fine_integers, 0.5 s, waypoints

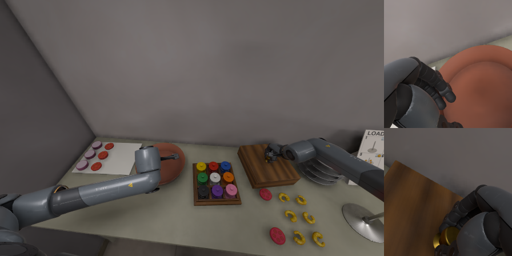R 625 -335 106, 0 0 -100, 100 -3 0, 15, tips 17 31 123, 25 63 125, 6 62 124, -13 41 58. L 466 219 172, 0 -1 -100, -86 -51 0, 29, tips 17 -24 124, 26 -69 124, 6 -69 125, -13 -40 67. Base. Camera 135 10 725, 73 10 -67, 14 -99 0
62475,-33471,10597,-22534,-21869,-30,1493,1736,3135,12305,2498,6331,12478,560,6226,12444,-1335,4095,5803,46627,21925,17235,27249,-15567,70,2882,1666,-2389,12384,2554,-6913,12444,560,-6930,12484,-1311,-4024,6654,0,0,0

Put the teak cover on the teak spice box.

60575,-27858,17794,-22543,-21873,-52,48,1833,4470,11858,2499,5679,12304,560,5648,12194,-1326,4136,5710,46593,22012,17254,27248,-15566,95,2866,1672,-2399,12385,2516,-6910,12444,560,-6923,12487,-1317,-4023,6664,0,4,2
